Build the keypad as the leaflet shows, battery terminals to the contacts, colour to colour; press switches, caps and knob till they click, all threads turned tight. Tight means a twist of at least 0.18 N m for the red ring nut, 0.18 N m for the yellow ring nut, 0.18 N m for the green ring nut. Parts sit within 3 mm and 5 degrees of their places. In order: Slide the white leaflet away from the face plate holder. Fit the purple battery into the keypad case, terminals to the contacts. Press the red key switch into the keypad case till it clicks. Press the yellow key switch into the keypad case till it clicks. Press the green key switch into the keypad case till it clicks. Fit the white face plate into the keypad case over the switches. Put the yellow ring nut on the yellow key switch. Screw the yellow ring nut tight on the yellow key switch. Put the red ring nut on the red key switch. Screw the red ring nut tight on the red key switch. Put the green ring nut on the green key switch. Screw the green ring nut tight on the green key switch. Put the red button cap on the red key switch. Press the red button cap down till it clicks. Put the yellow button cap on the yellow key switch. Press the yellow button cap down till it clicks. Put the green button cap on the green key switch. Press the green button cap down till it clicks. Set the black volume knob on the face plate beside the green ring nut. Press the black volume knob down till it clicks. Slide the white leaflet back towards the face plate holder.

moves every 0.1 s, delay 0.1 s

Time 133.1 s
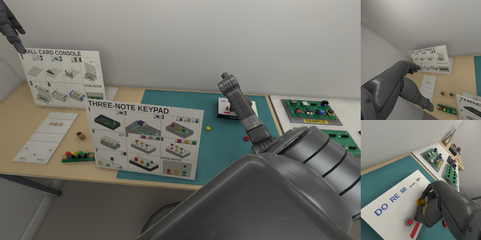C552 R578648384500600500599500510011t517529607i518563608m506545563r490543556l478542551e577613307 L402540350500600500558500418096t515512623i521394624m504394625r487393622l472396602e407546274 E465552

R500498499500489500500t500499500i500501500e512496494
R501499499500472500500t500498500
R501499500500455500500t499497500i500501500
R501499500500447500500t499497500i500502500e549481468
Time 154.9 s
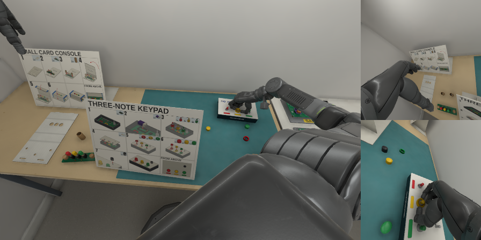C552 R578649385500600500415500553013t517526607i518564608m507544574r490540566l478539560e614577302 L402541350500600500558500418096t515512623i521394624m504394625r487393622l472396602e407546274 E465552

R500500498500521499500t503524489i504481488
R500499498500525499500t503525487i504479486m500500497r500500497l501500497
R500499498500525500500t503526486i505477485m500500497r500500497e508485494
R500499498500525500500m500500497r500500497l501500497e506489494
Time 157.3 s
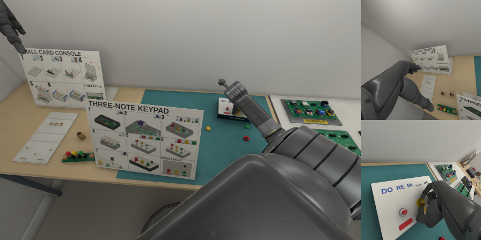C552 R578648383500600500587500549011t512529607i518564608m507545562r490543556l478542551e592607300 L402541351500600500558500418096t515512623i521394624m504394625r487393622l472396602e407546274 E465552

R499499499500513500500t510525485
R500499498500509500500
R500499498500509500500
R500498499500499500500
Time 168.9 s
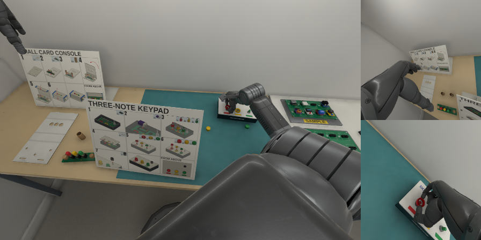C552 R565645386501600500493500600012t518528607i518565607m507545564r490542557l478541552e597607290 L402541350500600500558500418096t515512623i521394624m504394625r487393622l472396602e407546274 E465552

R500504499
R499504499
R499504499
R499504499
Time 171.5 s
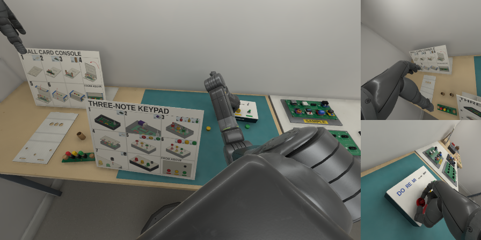C552 R565648386500600500600500508011t517529606i518564608m507545563r490543557l478542551e554620308 L402541350500600500558500418096t515512623i521394624m504394625r487393622l472396602e408546274 E465552

R500499500500490500500t500502499i500498499
R501499501500475500500t500499500i500501500
R501499501500460500500t499498500i500501500e537504476
R501499500500452500500t499498500i500502500
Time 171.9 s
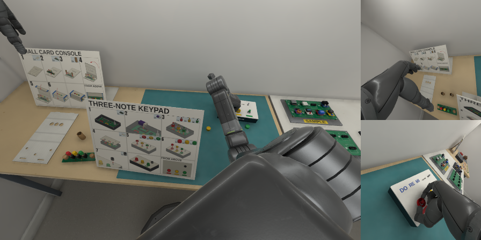C552 R565648386500600500595500532013t517528607i518566608m507545563r490543557l478542551e558621305 L402541351500600500558500418096t515512623i521394624m504394625r487393622l472396602e408546274 E465552

R501499499500450500500t500498500i500502500
R501498499500450500500t500498500
R501498499500450500500e552482479
R500498499500450500500
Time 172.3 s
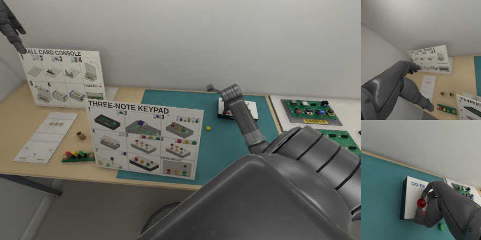C552 R565648386501600500558500582016t517525607i518567608m507545563r490543557l478542551e577619294 L402540350500600500558500418096t515512623i521394624m504394625r487393622l472396602e408546274 E465552

R499498499500450501500i500501500m500499503r500499502l500499502
R499498499500451501500t500501500i499501500m500500506r500500504l501498503
R500498500500452501500m500500506r500499504l501498506
R500498500500454501500m499500506l500500504
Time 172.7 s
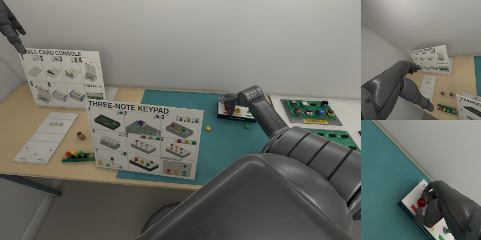C552 R564648386501600500481501598017t516525607i517568608m507544567r490542559l478540554e597608290 L402541351500600500558500418096t515512623i521394624m504394625r487393622l472396602e407546274 E465552

R500498500500456501500t501500500m499499505r500497504l500500503e520470518
R500498500501464501500m500499504r500498504l500500502
R499497500501473501500
R499498499500484500500m500500501r500500502
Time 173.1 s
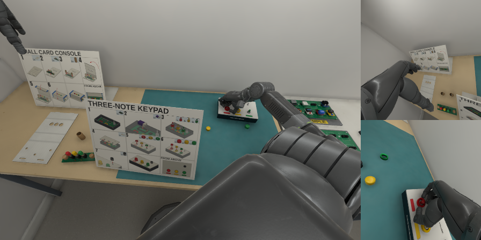C552 R564648387500600500434500575016t517525607i517568608m506544573r490540564l478540558e606595297 L402541350500600500558500418096t515512623i521394624m504394625r487393622l472396602e407546274 E465552

R500498499500494500500l501500501
hold
hold
R500499499500501500500t500503500i500497500l500499501
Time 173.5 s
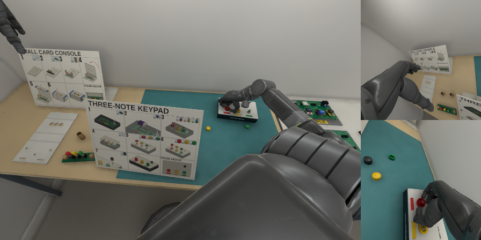C552 R564648387500600500424500565016t517525607i517568608m506544574r490540565l479540559e606594299 L402541350500600500558500418096t515512623i521394624m504394625r487393622l472396602e407546274 E465552

R500499499500502500500t500505500i501495500
R500499499500505500500i501495500
R500498499500510500500t500499500i501495500
R500499499500522500500t500501498i500498498l500500499
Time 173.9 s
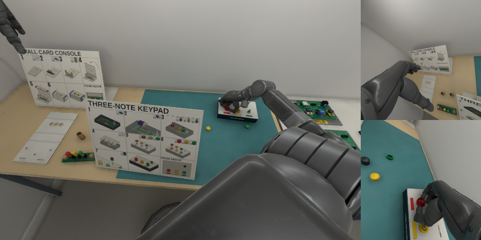C552 R565648387500600500428500569012t517527607i518565608m506544574r490540566l478539560e606594299 L402541350500600500558500418096t515512623i521394624m504394625r487393622l472396602e407546274 E465552

R500500499500534500500t500505497i500495497m500500497r500501498l501500498
R500499498500541500500t501507497i501495497r500500497l501500497e488523482
R500498498501544500500i501494498m500500497r500500497
R500498499501547500500t501506498m500500497r500500497l501501497
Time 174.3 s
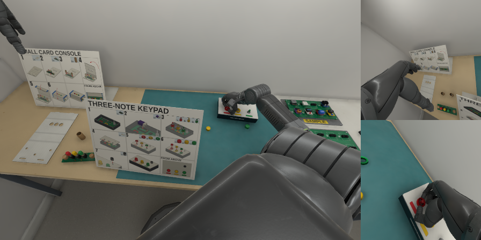C552 R565648387500600500469500595011t517528606i518564607m506544571r490540563l479539557e604599293 L402541350500600500558500418096t515512623i521394624m504394625r487393622l472396602e407546274 E465552

R499498499500549500500t501507498i501492497m500500497r500500497
R499498499500550500500m500500497r500500497l501501498
R499498500500550499500m500500497r500500497l500500498
R499498500500550499500
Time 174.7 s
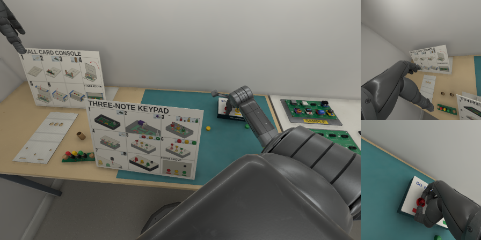C552 R565648386499600500538500593010t517529606i518564608m506544568r490540560l479540555e589613291 L402540350500600500558500418096t515512623i521394624m504394625r487393622l472396602e407546274 E465552

R499498500500550499500m500500497r500501497l500500498
R499498499500549500500
R499498500500548500500
R499498500499541500500m500501498r500501499l500501499
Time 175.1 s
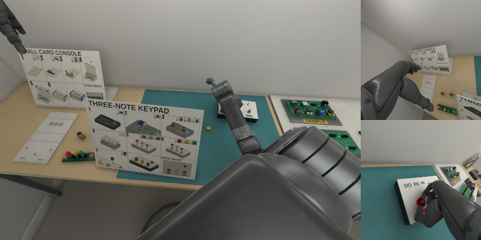C552 R565648386499600501589500545010t517529607i518563608m506544564r490541557l479540552e568620300 L402541351500600500558500418096t515512623i521394624m504394625r487393622l472396602e408546274 E465552

R499498500499533499500
R500498499499519499500
Rt502507497r499502499l500501499
hold
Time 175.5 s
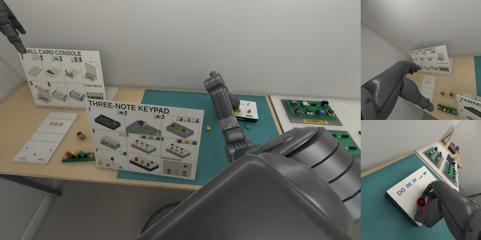C552 R565648386501600501600499508010t516529607i518564608m506545563r490541557l478541552e556619308 L402541351500600500558500418096t515512623i521394624m504394625r487393622l472396602e408546274 E465552

hold
R500498500500496500500t501504498i501496498e507499499
R500498500500489500500t499500500i500499500r501499500l500499501
R501498500500474500500t499499500i500501500
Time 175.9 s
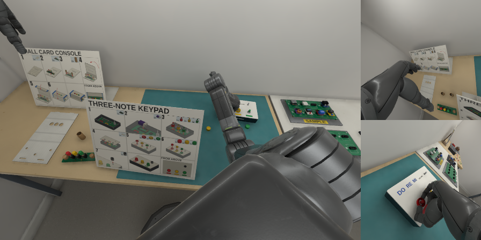C552 R565648386501600500599499511011t517529607i518564608m506545563r490543556l478542551e556619308 L402541350500600500558500418096t515512623i521394624m504394625r487393622l472396602e408546274 E465552

R502499500499459500500t499498500i500501500
R502499499499451500500t500498500i500502500
R501499499500450500500t499497500i500502500e550493472
R500499499500450500500t499498499
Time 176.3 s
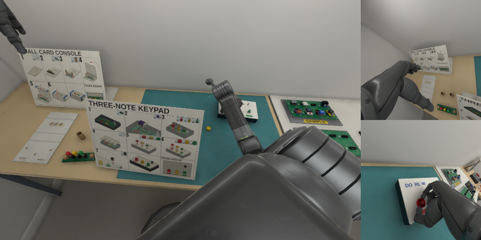C552 R565648386501600500583499556014t517526607i517566608m506545563r491542556l478541552e569620299 L402541350500600500558500418096t515512623i521394624m504394625r487393622l472396602e408546274 E465552

R500499499499449500500
R499499499499449501500i500501499m500500501r500500501
R499498499500449501500t501501500m500499505r499499502l501499504
R499498499500449501500m500498507r499499506l501499503
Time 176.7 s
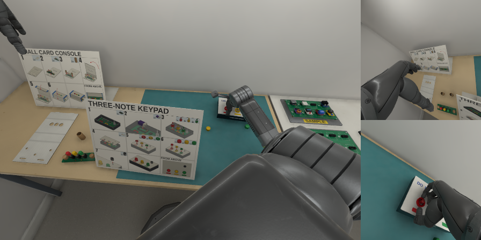C552 R565648387501600499516500599017t516524606i517568608m506545563r491542556l478541552e589613291 L402541351500600500558500418096t515512623i521394624m504394625r487393622l472396602e407546274 E465552

R499498500500451501500m500499507r500499504l501498503
R499498500500453501500m500500506l501499504
R499498500501457501500m500501504r500500505
R499498500501464501500
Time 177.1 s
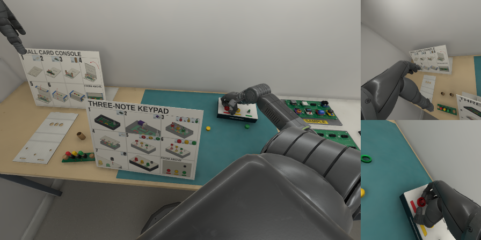C552 R565648387501600500450501586016t517525606i517568607m506543572r490541561l479539557e605598294 L402541350500600500558500418096t515512623i521394624m504394625r487393622l472396602e407546274 E465552

R499498499500473501500m500500501l500500502
R499498499500484501500m500500501
R499499499500494500500
R500498499
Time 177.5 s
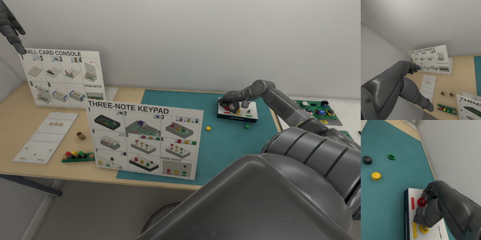C552 R564648387500600500425500566016t517525606i517568607m506543574r490541566l479539559e607591300 L402541350500600500558500418096t515512623i521394624m504394625r487393622l472396602e407546274 E465552

hold
Rt500503500i500498500
R500499499500501500500t500505500i500496500
R500499500500502500500i500496500
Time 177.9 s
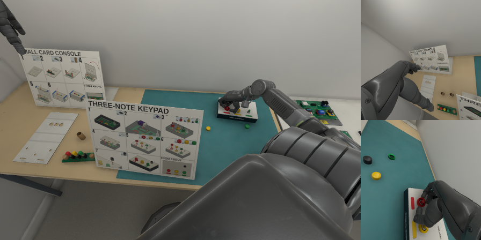C552 R565648387500600500424500565014t517527606i517567607m506544574r490541566l479539559e607591300 L402541350500600500558500418096t515512623i521394624m504394625r487393622l472396602e407546274 E465552

R500499500500505500500t501502500i500501500
R500499499500510500500t500501499i500498499
R500499499500521500500t500504498i501495498m500500497r500500497l500501498
R500499498500532500500t500506497i501492497l501500497e497513485
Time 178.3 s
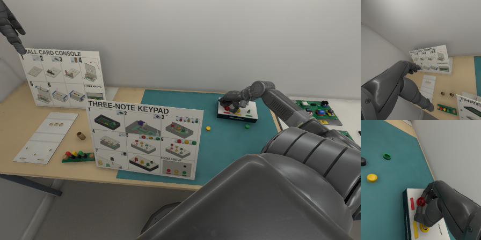C552 R565648387500600500432500574012t517528606i517566607m506544574r490541566l479539559e607592299 L402541350500600500558500418096t515512623i521394624m504394625r487393622l472396602e407546274 E465552

R499499498501540500500m500500497r500500497l501501497
R500498499501544500500t501507498i501493498m500500497r500500497l501501497
R500498499500547500500t502507498m500500497
R500498499500549500500m500500497r500500497l500500498
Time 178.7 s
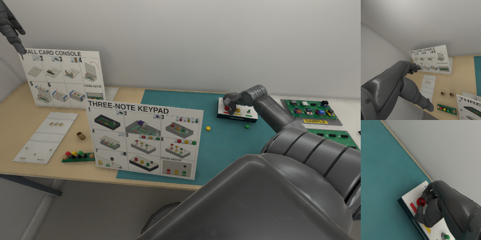C552 R565648387500600500476500597010t516529606i518564607m506544570r490541562l479540556e604600292 L402541350500600500558500418096t515512623i521394624m504394625r487393622l472396602e407546274 E465552

R499498499501550500500t502508497i501493497m500500497r500500497l500500498
R499498499501550499500
R499498500500550500500m500500497r500501497l500501498
R499498500500551500500
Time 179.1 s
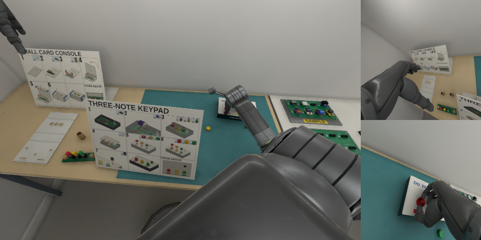C552 R565648387500600501545499589010t517529606i518564608m506544566r490541559l479540553e587614293 L402541351500600500558500418096t515512623i521394624m504394625r487393622l472396602e407546274 E465552

R499498500499551500500
R499498499499548500500t501507497m500501498r499501499l500501499
R500498499499542499500
R500498499499533499500
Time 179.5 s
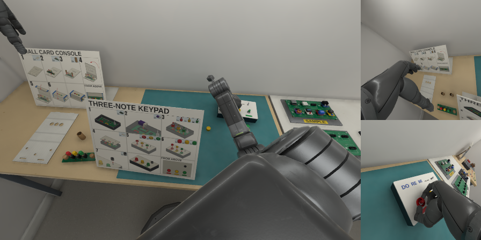C552 R565648386500600501595500530010t517529606i518564608m506544563r490542556l478541551e566619303 L402541351500600500558500418096t515512623i521394624m504394625r487393622l472396602e408546274 E465552

R500498499500519500500
R500498499500507500500
hold
hold
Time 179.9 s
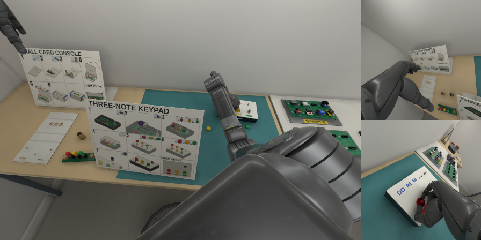C552 R565648386501600501600499507011t517529606i518564608m506545563r490542556l478542551e558619309 L403541350500600500558500418096t515512623i521394624m504394625r487393622l472396602e408546274 E465552

R501498499499496500500t501506498i501495498
R501498499499489500500t500502499i500498499e513500496
R501498500499474500500t500499500i500501500
R502498500500459500500i500501500
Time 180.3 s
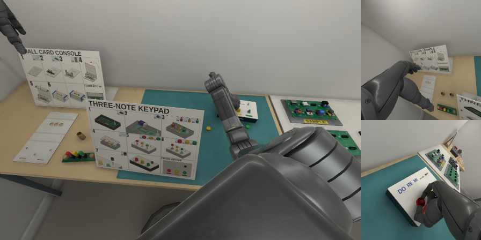C552 R565648386501600500598499518011t518529607i517565608m506545563r490542556l478542551e560619308 L402541350500600500558500418096t515512623i521394624m504394625r487393622l472396602e408546274 E465552

R502498499500451500500t499498500i500502500
R501499498499448500500t499498500i500502500e552491472
R501499499499448500500t499498499
R500499500499449500500t499498499
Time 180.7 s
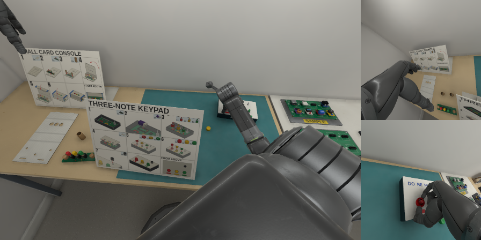C552 R565648387501600500565499576015t517526607i517567608m506545563r490542556l478542551e577618297 L402541350500600500558500418096t515512623i521394624m504394625r487393622l472396602e408546274 E465552

R499499500500448500500t500500499i500501500m500499502r500499502l500499501
R498498499500449501500m500499506r500500504l501498503
R498498499500449501500t500501500m500498507r500499503l501498505
R499498499500450501500m500499507r500499506l500500504
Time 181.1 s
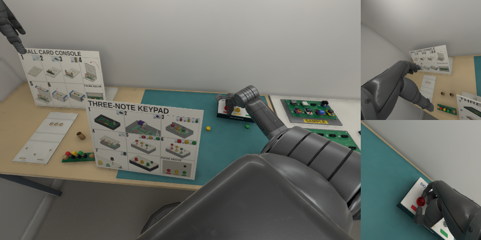C552 R565648387501600500497500600016t517525606i517568608m506544567r490542559l478540553e597607291 L402541351500600500558500418096t515512623i521394624m504394625r487393622l472396602e407546274 E465552

R500498499500453500500m500500505l500500503
R499498500500458500500r500499504
R499498500500465501500r500500502l501500501
R499498500500474501500i500499499l501500501
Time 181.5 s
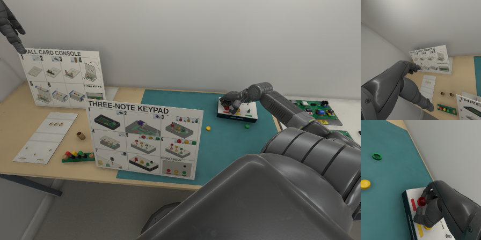C552 R565648387501600500438501578015t517526606i517569608m506543573r490540564l478540557e608591297 L402541350500600500558500418096t515512623i521394624m504394625r487393622l472396602e407546274 E465552

R499498499500485501500
Rl500499501
Rm500500501r500500501
Rl500500501
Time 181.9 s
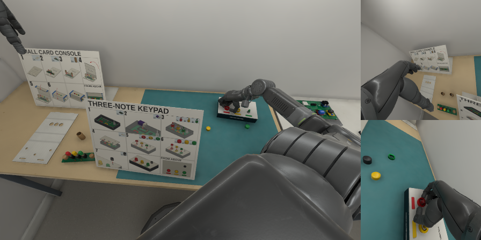C552 R564648387500600500424500565015t517526606i517568607m506543573r490540565l478539558e609589301 L402541350500600500558500418096t515512623i521394624m504394625r487393622l472396602e407546274 E465552

Rt500502500i500498500l501500501
R500498500500501500500t500505500i500496500
R500499502500503500500i500498500
R500499501500506500500i500501500
R500499500501510500500t500499500i500499500
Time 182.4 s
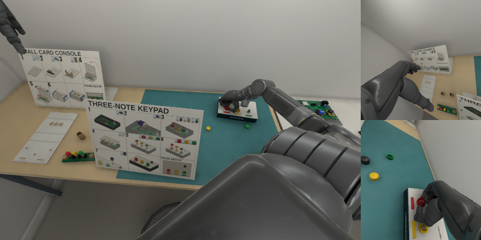C552 R565648388500600500426500567011t517529606i517566608m506543574r490540566l479539559e608589301 L402541350500600500558500418096t515512623i521394624m504394625r487393622l472396602e407546274 E465552

R499499499501520499500t500503498i501495498m500500498r500500498l500500499
R499499499500530500500t500506497i501492497m500500497r500500497l500500497e498511486
R500498498500538500500t501507497m500500497
R500498499500543500500t502507498i501493498m500500497r500500497l501501497
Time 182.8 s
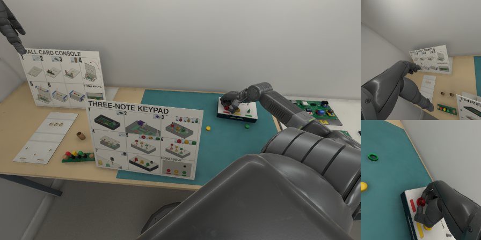C552 R565649388500600500452500588010t516529606i518565607m506543571r490540564l479539557e609591297 L402541350500600500558500418096t515512623i521394624m504394625r487393622l472396602e407546274 E465552

R500498499501546500500m500500497r500500497e472539490
R499498499501549500500m500500497l501501498
R499498499501551500500t501508497m500500497r500500497l500500498
R499498500500551500500
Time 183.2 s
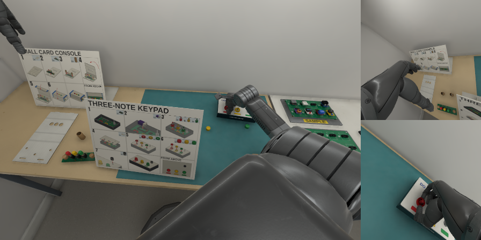C552 R565648388500600500518500598010t518529606i518564608m506543568r490540561l479540554e598605293 L402540350500600500558500418096t515512623i521394624m504394625r487393622l472396602e407546274 E465552

R499498500500550500500m500500497r500501497l500500498
R499499500500551499500
R499499500500551499500e451510529
R499498500499549500500t501507497m500501498r500501498l500501499
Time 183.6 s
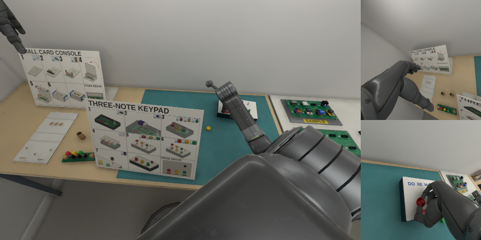C552 R565648387500600501579499561010t517529606i518564608m506543565r490541558l479540552e578617299 L402541351500600500558500418096t515512623i521394624m504394625r487393622l472396602e408546274 E465552

R500498500499542500500
R500498499499534500500
R500498499500520500500m500501499r499501499l500501499
hold
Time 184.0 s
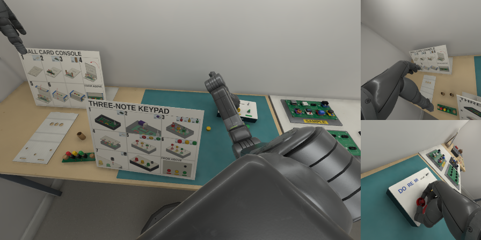C552 R565648387500600501600500510011t517529606i518564608m506544563r490542556l478541551e562617309 L402541351500600500558500418096t515512623i521394624m504394625r487393622l472396602e408546274 E465552

hold
R501498499499496500500t501506498i501495498
R501498499499489500500t500502499i500498499
R501498499499473500500t500499500i500501500
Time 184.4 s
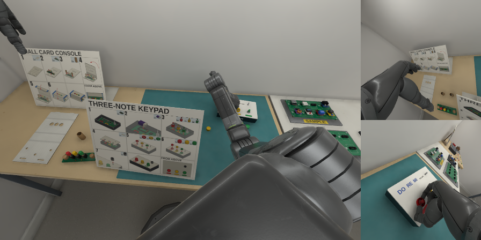C552 R565648387500600501599500511011t517529607i518564608m506545562r489542556l478542551e561617310 L402541350500600500558500418096t515512623i521394624m504394625r487393622l472396602e408546274 E465552

R502499499499458500500i500501500e541500476
R502499499499450500500t499498500i500502500
R501499499500448500500t499497500i500503500
R500499499500447500500e553482475
